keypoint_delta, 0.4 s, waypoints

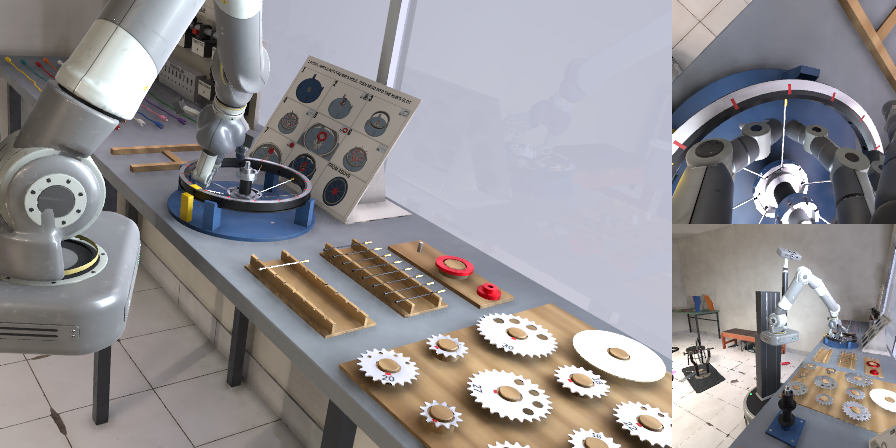R -188 490 1365, -20 90 38, 24 -33 91, 1, tips 0 -13 176, 30 106 171, 0 11 178, -30 105 171. Base. Camera 552, 6 38 92, 99 -15 0

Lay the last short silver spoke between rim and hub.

R500492500499503496501500505t500498500i500512492m500502500r500511493 B500500500
